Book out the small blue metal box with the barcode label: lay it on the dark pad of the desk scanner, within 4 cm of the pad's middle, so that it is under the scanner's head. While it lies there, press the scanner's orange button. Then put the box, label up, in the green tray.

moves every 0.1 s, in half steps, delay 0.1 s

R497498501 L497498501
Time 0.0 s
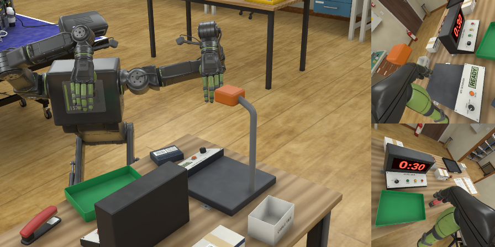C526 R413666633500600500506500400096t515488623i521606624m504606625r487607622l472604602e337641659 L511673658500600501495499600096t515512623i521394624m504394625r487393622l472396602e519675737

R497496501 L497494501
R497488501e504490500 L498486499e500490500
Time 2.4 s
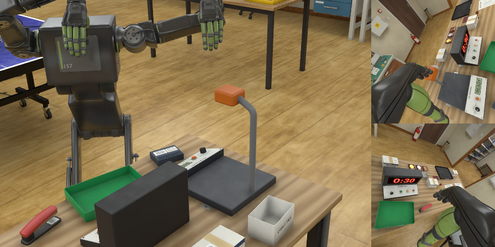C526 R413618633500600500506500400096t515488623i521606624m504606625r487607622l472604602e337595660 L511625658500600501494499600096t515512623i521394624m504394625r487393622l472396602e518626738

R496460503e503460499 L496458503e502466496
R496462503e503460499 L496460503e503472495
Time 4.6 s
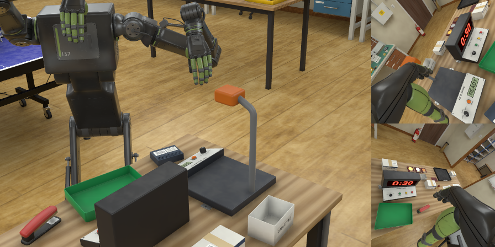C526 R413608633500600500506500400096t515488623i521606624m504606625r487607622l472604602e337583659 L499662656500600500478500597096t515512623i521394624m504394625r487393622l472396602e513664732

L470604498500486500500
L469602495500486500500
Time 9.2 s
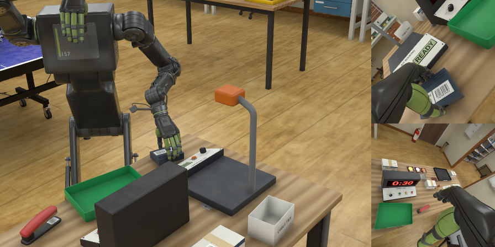C526 R413608633500600500506500400096t515488623i521606624m504606625r487607622l472604602e337583659 L470740673500600500452500588076t516496625i521404626m504405625r487405622l472409609e471690771

L499472502t500487500i500506500m500506500r500502500l500498499
Lt500486500i500507501r500503500
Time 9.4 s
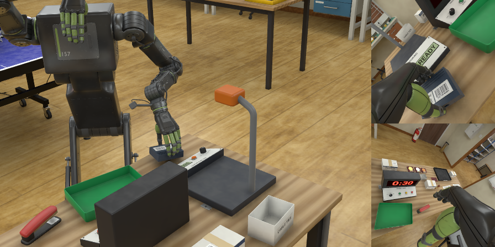C526 R413608633500600500506500400096t515488623i521606624m504606625r487607622l472604602e337583659 L470736673500600500452500588076t516495625i521404626m504405625r487406621l472410609e473689770

L497492501t500484500i500508501m500507500
Lt500482499r500503500
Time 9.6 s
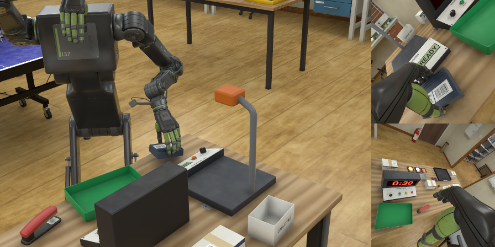C526 R413608633500600500506500400096t515488623i521606624m504606625r487607622l472604602e337583659 L470734673500600500452500588076t516495625i521405626m504405625r487407621l473411609e474689770

hold
L499494502t500480499i500510501m500508500r500503500l499497499
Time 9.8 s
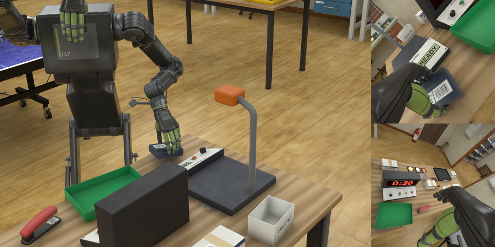C526 R413608633500600500506500400096t515488623i521606624m504606625r487607622l472604602e337583659 L469734673500600500452500588075t516495625i521405626m504405625r487408621l473411609e474689770

L499484502t500479499i500511501m500509500
L500468500t500478498i499512501m500510499r500503500
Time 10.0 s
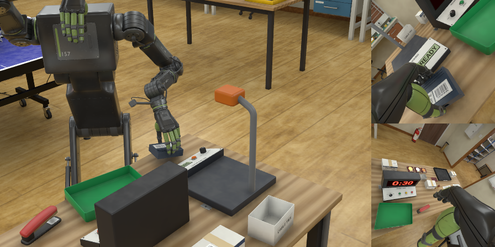C526 R413608633500600500506500400096t515488623i521606624m504606625r487607622l472604602e337583659 L470734673500600500452500588075t516495625i521405626m504405626r487409621l473411609e474689770

R496498503 L506446492501498498500t500476498i499513501
L519432481501496498500
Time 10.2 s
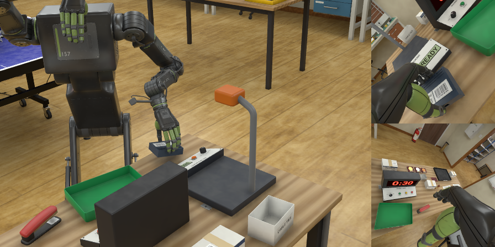C526 R413608633500600500506500400096t515488623i521606624m504606625r487607622l472604602e337583659 L470730673500600500451500587075t516495625i521405626m504405626r487411621l473410609e476689768

L541444461502492496500t500474498i500514501m500511499r500499500
L560464441503490495500t500472497
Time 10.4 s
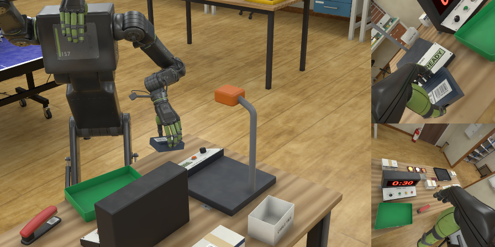C526 R413608633500600500506500400096t515488623i521606624m504606625r487607622l472604602e337583659 L472724671500600500450500587075t516495625i521405626m504405625r487411621l473410609e477690766

L570482431503488495500
L573492430503486495500t501470497i500516501
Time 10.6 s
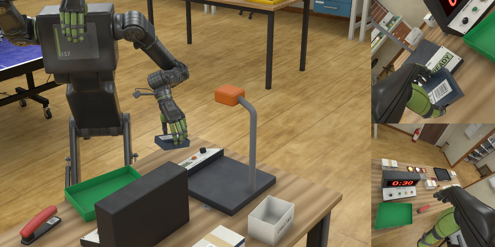C526 R413608633500600500506500400096t515488623i521606624m504606625r487607622l472604602e337583659 L478721665502600501447500585074t515495625i521405626m504405625r487411621l473410609e481692757

L573496430503484495500e528504420
L572494432503484495500t501468496i500517501m501513499r500501500e527498419
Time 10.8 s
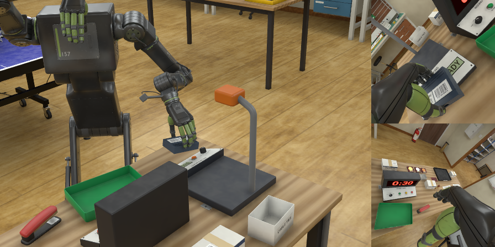C526 R413608633500600500506500400096t515488623i521606624m504606625r487607622l472604602e337583659 L488721655504600503442500581074t515494625i521405626m504405625r487410621l473410609e486693744

L572494432503484495500t501467496i499518501e521496421
L572494432504484493500t502466495
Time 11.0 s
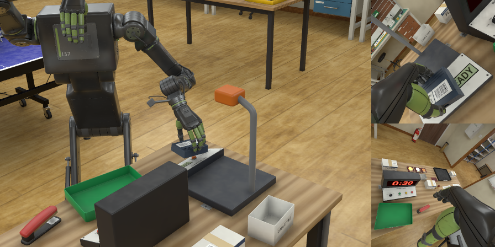C526 R413608633500600500506500400096t515488623i521606624m504606625r487607622l472604602e337583659 L495721649505600505438499578074t515494625i521405626m504405625r487410621l473410609e487693740

L572494432502484492500t502464495i499519501m500514499
L574496433501486494500
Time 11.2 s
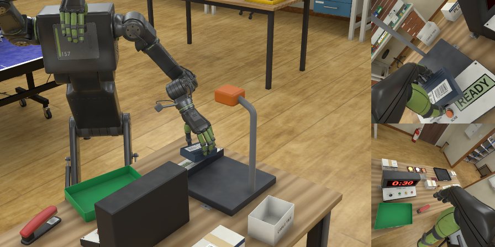C526 R413608633500600500506500400096t515488623i521606624m504606625r487607622l472604602e337583659 L503721642506600507433499574074t515494625i521405626m504405625r487411621l473410609e489693731

L570502435501488494500t502462494i500521501
L562510442500490496500
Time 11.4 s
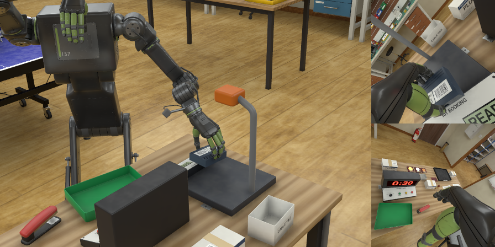C526 R413608633500600500506500400096t515488623i521606624m504606625r487607622l472604602e337583659 L513721632508599509428500570074t515494625i521405626m504405625r487411621l473410609e491691718

L545526458499494497500t502460492i499522500m500515498
L527542474499496497500
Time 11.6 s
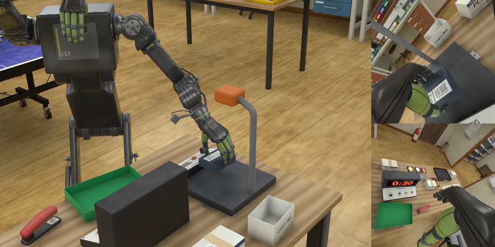C526 R413608633500600500506500400096t515488623i521606624m504606625r487607622l472604602e337583659 L519723626509599509426500567074t515494625i521405626m504405625r487411621l473410609e490690713

L512544486t502458491i499524500m500516498
L502538496
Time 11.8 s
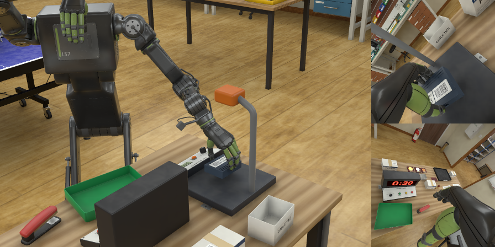C526 R413608633500600500506500400096t515488623i521606624m504606625r487607622l472604602e337583659 L522727624509599510425500567074t515493625i521405626m504405625r487410621l473410609e490690712

L497526501t502457490i500526500m500517498r501502501
L496516503t502459492i500524501
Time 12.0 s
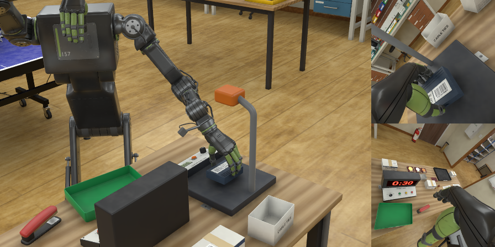C526 R413608633500600500506500400096t515488623i521606624m504606625r487607622l472604602e337583659 L522732623509599510425500567074t515493625i521405626m504404625r487410621l473410609e489691711

L496506503t502463494i499522501m500516499
Lt501468495i499519501m500513499
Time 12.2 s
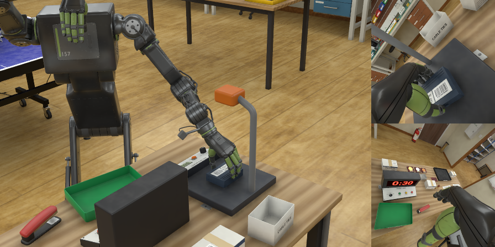C526 R413608633500600500506500400096t515488623i521606624m504606625r487607622l472604602e337583659 L522734623510599509425501567074t515493625i521405626m504405625r487410621l473410609e488691711

L498502504t501471497i499517501r500501501
hold
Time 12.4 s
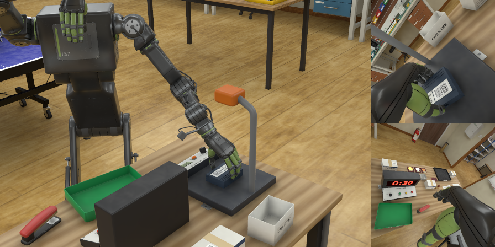C526 R413608633500600500506500400096t515488623i521606624m504606625r487607622l472604602e337583659 L522734623510599510426501567074t515493625i521405626m504404625r488410621l473410609e488691711

L500504504t501478498i499513501m500510499r500501500l500499500
L498504504t500492500i500504501m500503500
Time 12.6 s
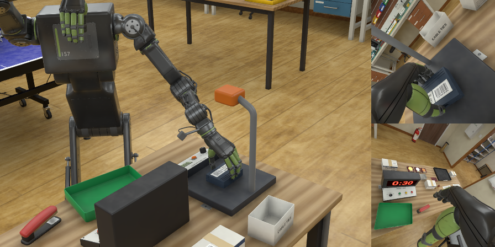C526 R413608633500600500506500400096t515488623i521606624m504606625r487607622l472604602e337583659 L522734623510599510426501567074t515494625i521405626m504405625r487410621l473410609e488691711

Lt500501500i500499500m500499500r500499500
L498502504t500503500i500497500m500497500r500496500l500497499
Lt500504500i500497500m500495500r500494500l500496498
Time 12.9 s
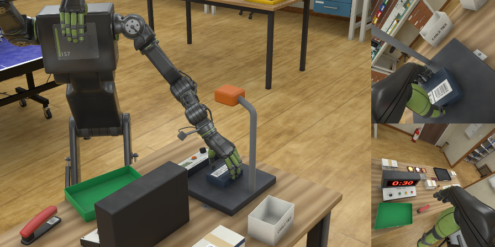C526 R413608633500600500506500400096t515488623i521606624m504606625r487607622l472604602e337583659 L522734623510599509426501567078t515496625i521403626m504403625r487411621l472409609e488691711

Lt500512499i500493499m500493500r500489500l500492497
Lt500509499i500496499m500497500r500489501
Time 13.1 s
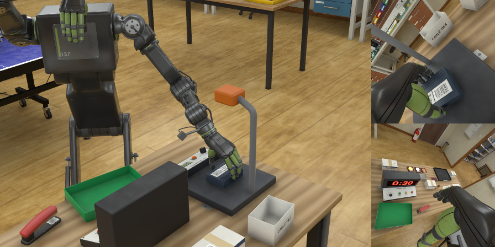C526 R413608633500600500506500400096t515488623i521606624m504606625r487607622l472604602e337583659 L522734623510599509425501567081t515498625i521401626m504401625r487408621l472407608e488691711

Lt500505500i500501500m500502500r500494501
L496494503t500507499i500497499m500496500r500493500l499493496
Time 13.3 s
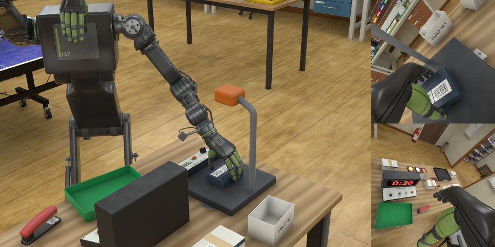C526 R413608633500600500506500400096t515488623i521606624m504606625r487607622l472604602e337583659 L522735623510599509425501567093t515506624i521397625m504397625r487400621l473404606e488691712

L496482503r500495500l499493496
L497468505
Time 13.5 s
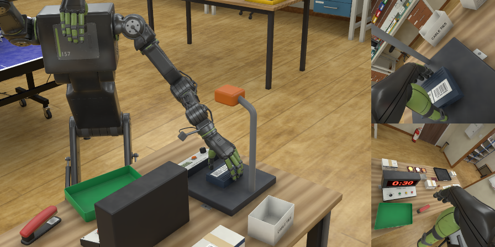C526 R413608633500600500506500400096t515488623i521606624m504606625r487607622l472604602e337583659 L522734623510599509425501567095t515508624i521398625m504398625r487397622l473402605e488691712

L491446513496500498500r500499500
L479436527493502496500
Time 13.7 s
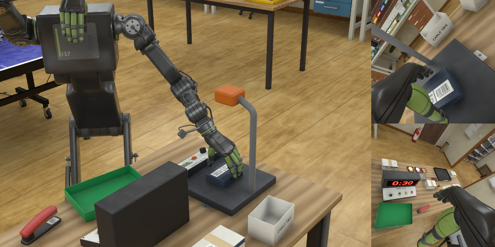C526 R413608633500600500506500400096t515488623i521606624m504606625r487607622l472604602e337583659 L522731624510599509425501567096t515512623i521394624m504394625r487393621l473399604e489691712

L464454551484502492500
L452480570475502487500e493520605
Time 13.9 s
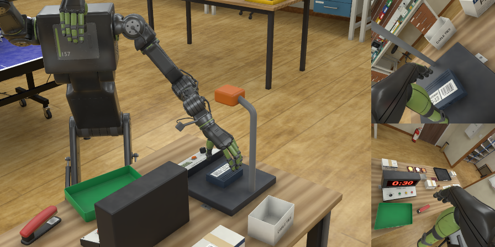C526 R413608633500600500506500400096t515488623i521606624m504606625r487607622l472604602e337583659 L520725626511599506426504567096t515512623i521394624m504394625r487393621l473399604e490691715

L448498574470502484500e479520618
L452502570470502484500
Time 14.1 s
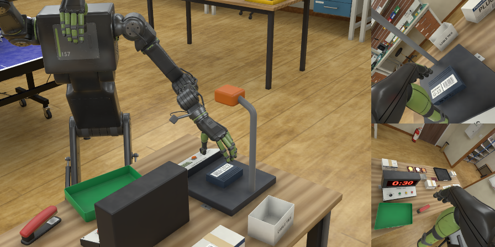C526 R413608633500600500506500400096t515488623i521606624m504606625r487607622l472604602e337583659 L515722635518598494427517566096t515512623i521394624m504394625r487393621l473399604e488694733

L457504561475502487500
L462506550481502490500
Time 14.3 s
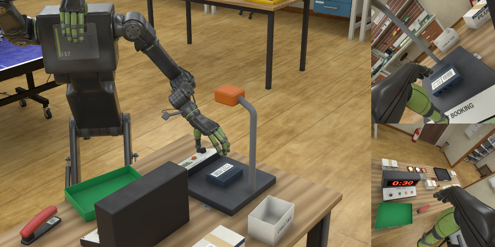C526 R413608634500600500506500400096t515488623i521606624m504606625r487607622l472604602e337583659 L510723642523596484429528564096t515512623i521394624m504394625r487393621l473399604e483695744

L473504538486502493500
L482502526493500496500
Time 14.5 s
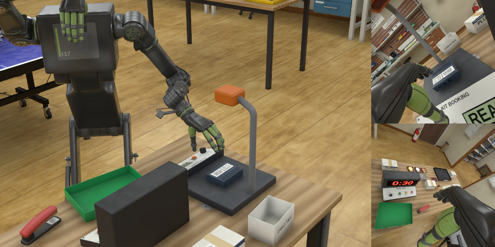C526 R413608633500600500506500400096t515488623i521606624m504606625r487607622l472604602e337583659 L507723646527594477430535563096t515512623i521394624m504394625r487393621l473399604e479696751

L490500515496500498500
hold
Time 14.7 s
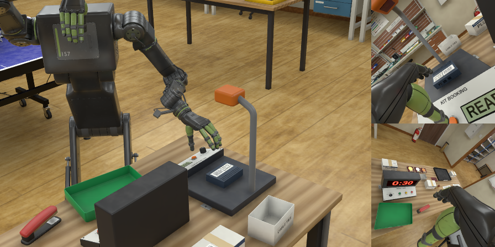C526 R413608633500600500506500400096t515488623i521606624m504606625r487607622l472604602e337583659 L506723648528593475431537562096t515512623i521394624m504394625r487393621l473399604e478696752

hold
hold
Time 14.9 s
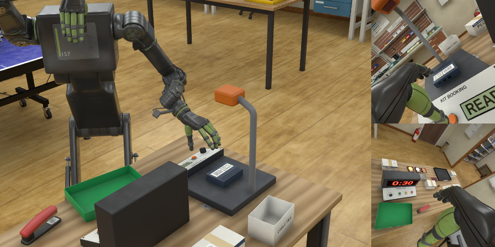C526 R413608633500600500506500400096t515488623i521606624m504606625r487607622l472604602e337583659 L505723649528593475431538562096t515512623i521394624m504394625r487393621l473399604e477696753

L498506499
L500514496
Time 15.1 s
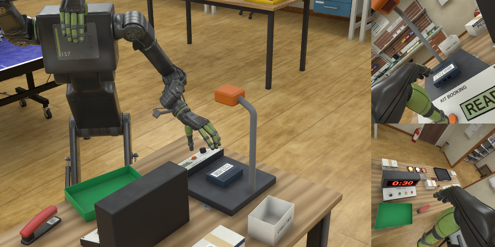C526 R413608633500600500506500400096t515488623i521606624m504606625r487607622l472604602e337583659 L505724649528593475431538562096t515512623i521394624m504394625r487393621l473399604e477696753

L501520494
L503522495
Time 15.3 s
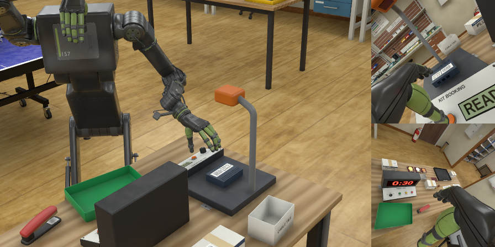C526 R413608633500600500506500400096t515488623i521606624m504606625r487607622l472604602e337583659 L506726648528593475431537562096t515512623i521394624m504394625r487393621l473399604e477696752

L502518496500498500500e501502494
L501514498
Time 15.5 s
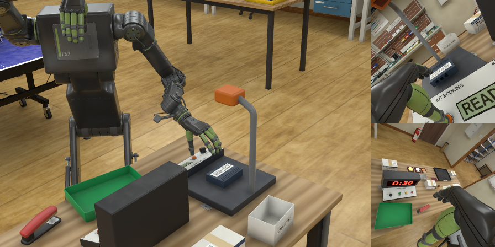C526 R413608633500600500506500400096t515488623i521606624m504606625r487607622l472604602e337583659 L506729647528593475431537562096t515512623i521394624m504394625r487393621l473399604e476697752

L501508498
L500506500
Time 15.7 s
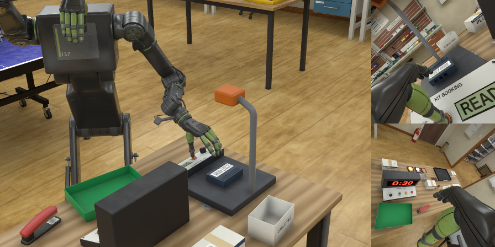C526 R413608633500600500506500400096t515488623i521606624m504606625r487607622l472604602e337583659 L506730647528593475431537562096t515513623i521394624m504394625r487393621l473399604e477697751

L500504500
hold
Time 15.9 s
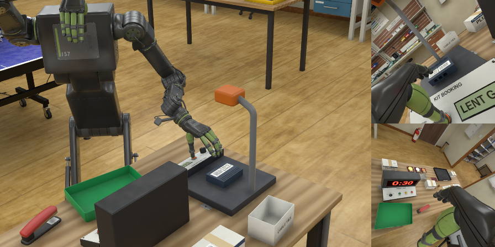C526 R413608633500600500506500400096t515488623i521606624m504606625r487607622l472604602e337583659 L506730647528593475430537562096t515513623i521394624m504394625r487393621l473399604e477697751

hold
Lt501499500
L499502502
L496494503t501498501
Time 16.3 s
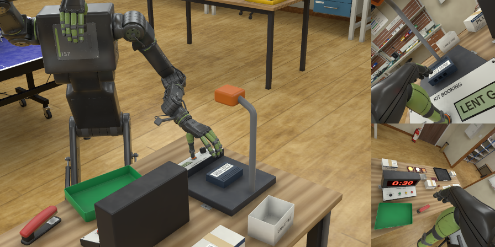C526 R413608633500600500506500400096t515488623i521606624m504606625r487607622l472604602e337583659 L507730646527593476430537562096t515513622i521394624m504394625r487393621l473399604e477697751

L495482506
L501470494502500501500
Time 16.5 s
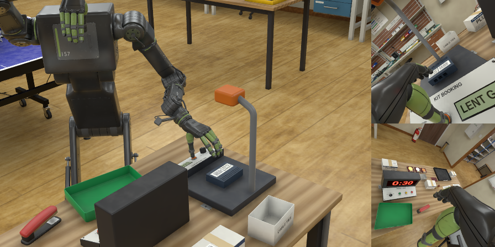C526 R413608633500600500506500400096t515488623i521606624m504606625r487607622l472604602e337583659 L506730647527593476430537562096t515513623i521394624m504394625r487393621l472399604e477697751

L517460473506500505500
L532464451511500513500t500501500
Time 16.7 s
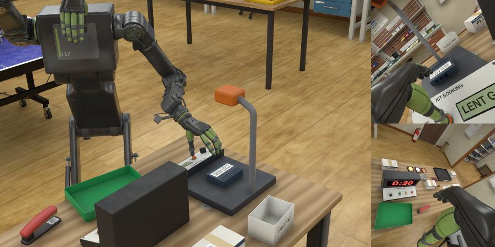C526 R413608633500600500506500400096t515488623i521606624m504606625r487607622l472604602e337583659 L507726645526594477430535562096t516511623i521394624m504394625r487393621l472399604e480696747

L542482441518500521500
L546492438522500523500
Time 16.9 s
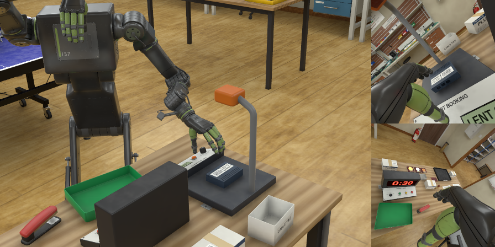C526 R413608633500600500506500400096t515488623i521606624m504606625r487607622l472604602e337583659 L510724641523595480429530563096t516512623i521394624m504394625r487393621l472399604e483696743

L546494443522500523500
L541494447518500521500
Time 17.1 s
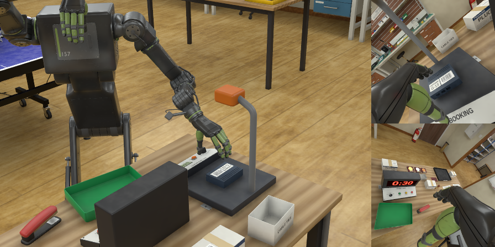C526 R413608633500600500506500400096t515488623i521606624m504606625r487607622l472604602e337583659 L515724634514598488426518565096t515513623i521394624m504394625r487393621l472399604e488694732

L536492453514500516500
L528494465508500511500
